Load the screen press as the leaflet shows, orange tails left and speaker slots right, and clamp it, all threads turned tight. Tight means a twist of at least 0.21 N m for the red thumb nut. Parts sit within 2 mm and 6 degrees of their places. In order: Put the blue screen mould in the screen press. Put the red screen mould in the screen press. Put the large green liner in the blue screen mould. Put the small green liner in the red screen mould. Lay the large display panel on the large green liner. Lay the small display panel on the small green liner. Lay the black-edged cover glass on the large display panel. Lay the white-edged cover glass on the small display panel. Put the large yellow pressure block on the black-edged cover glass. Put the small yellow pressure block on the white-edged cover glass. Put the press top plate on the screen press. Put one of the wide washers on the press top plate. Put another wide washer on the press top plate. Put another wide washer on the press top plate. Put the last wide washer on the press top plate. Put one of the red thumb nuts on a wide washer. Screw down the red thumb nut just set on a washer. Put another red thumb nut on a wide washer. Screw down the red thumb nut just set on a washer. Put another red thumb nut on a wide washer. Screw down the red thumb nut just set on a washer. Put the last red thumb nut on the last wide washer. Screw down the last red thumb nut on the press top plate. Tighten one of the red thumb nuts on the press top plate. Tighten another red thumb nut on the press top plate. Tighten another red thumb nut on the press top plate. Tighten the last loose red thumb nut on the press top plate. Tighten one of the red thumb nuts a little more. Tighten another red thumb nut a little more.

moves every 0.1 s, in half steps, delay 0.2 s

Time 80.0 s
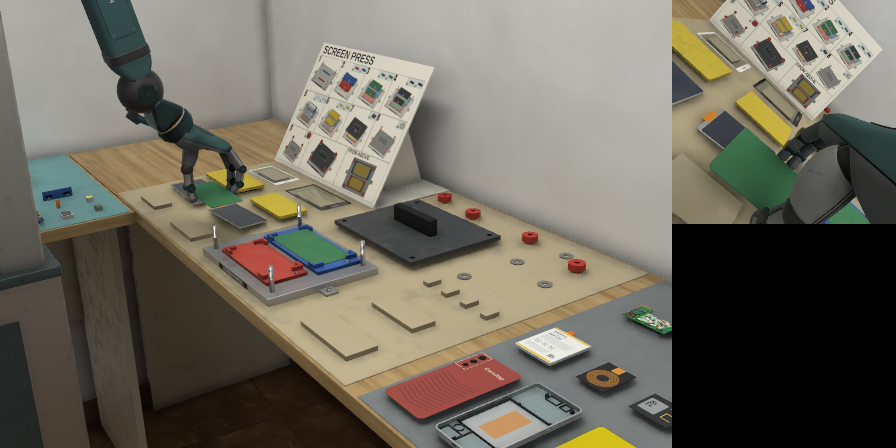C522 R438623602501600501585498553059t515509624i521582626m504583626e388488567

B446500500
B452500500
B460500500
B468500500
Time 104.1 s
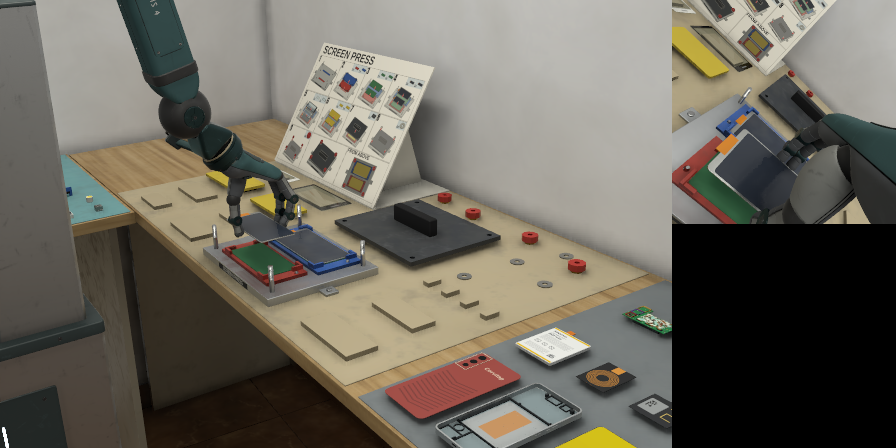C522 R462623561501600501585498553059t515507624i521581626m504581625e413488527

hold
hold
R500516504
R496532510502500501500
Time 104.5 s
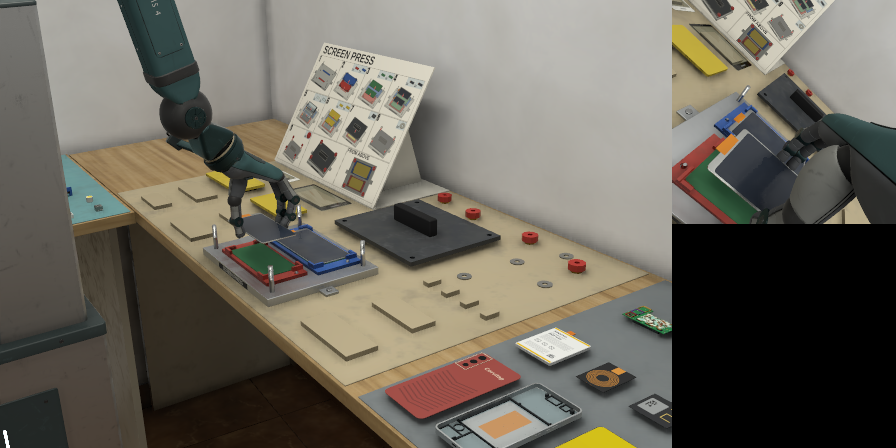C522 R462623561501600501585498553059t515507624i521581626m504581625e413488526

R498538511
R499538509
R498534506502500501500
R498528503
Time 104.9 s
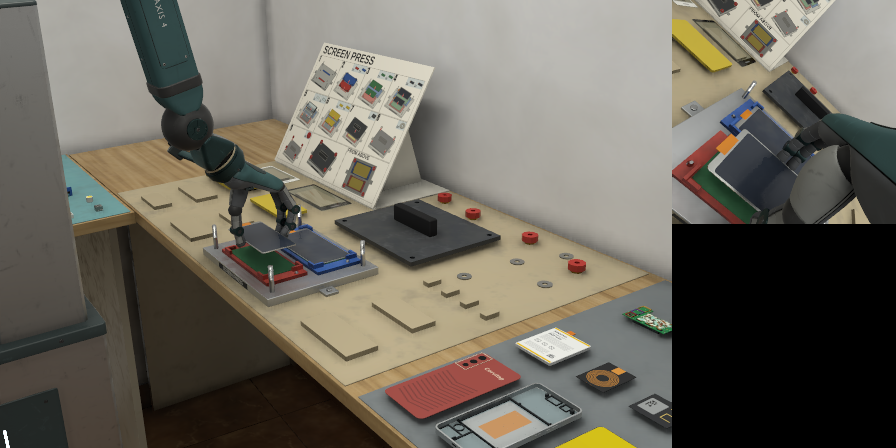C522 R462629563501600502585498553059t515507624i521581626m504581625e417493529

R499522502500500500500
R500518500
R500510500
hold
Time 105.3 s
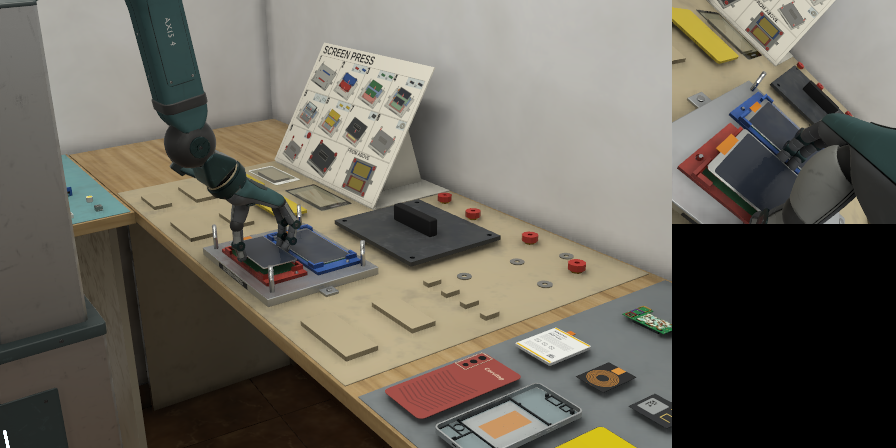C522 R462635564500600502585499553059t515507624i521581626m504581625e421498532

hold
Rt501504500
Rt500501500i500499500m500499500
Rt500499500i500501500m500501500
Rt500497500i500504500m500504500
Rt500495500i500506500m500506500
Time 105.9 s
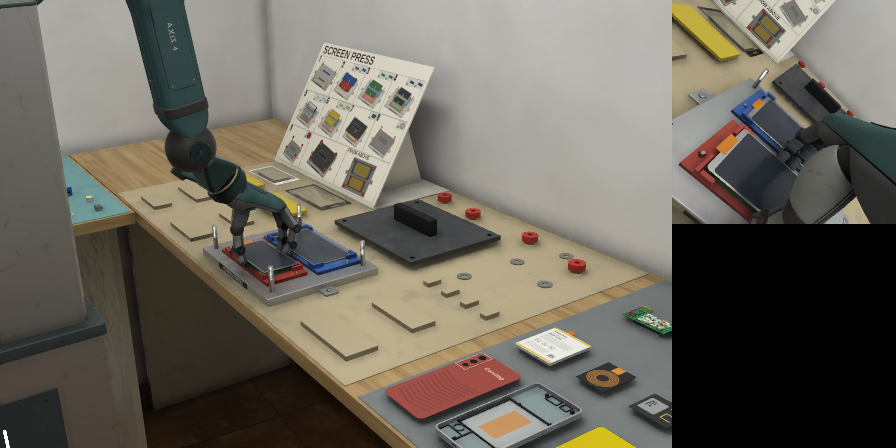C522 R462637564500600502585498553059t515507624i521581626m504581625e421499533

Rt500493500i500510500m500511500
Rt500497500i500507500m500508500
Rm500504500
R500496500t500501500
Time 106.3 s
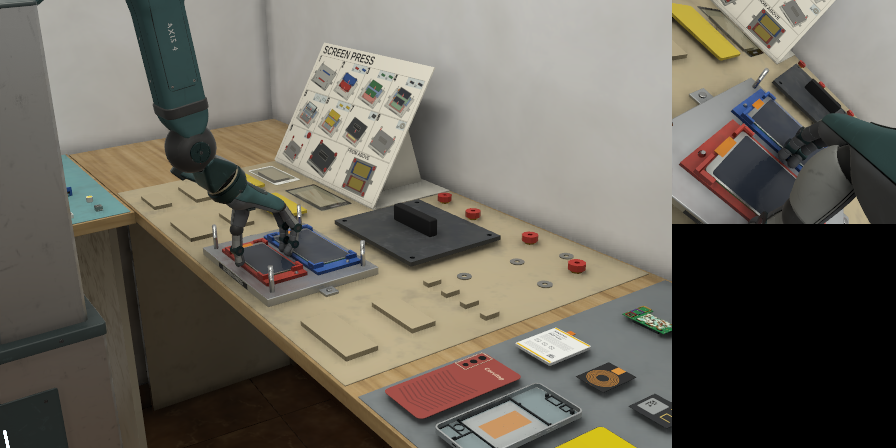C522 R462637563500600502585499553071t515502624i521588626m504588626e421499533

R500478500t500501500
R502458501t500498500i500503500m500502500
R515442510498498499500
R536436522497496498500
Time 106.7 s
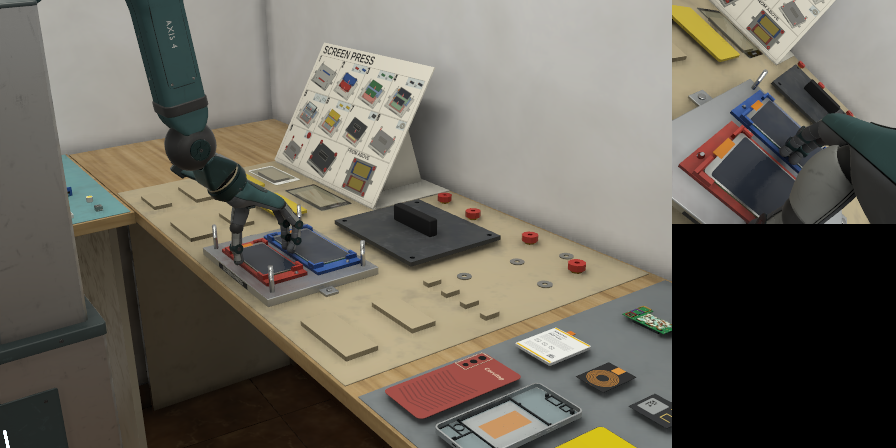C522 R462635564500600502585498553076t515501624i521591626m504592626e420497532

R562458537
R582486547
R591500550500502500500
R593500551
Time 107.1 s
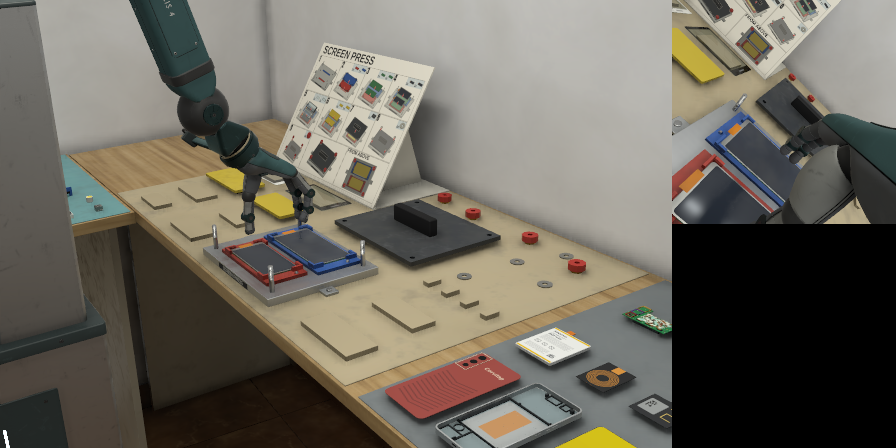C522 R469623568501600501584498554080t515499624i521594626m504594626e416491529

R591498550
R591500550
R591500550501502498500
R588500548
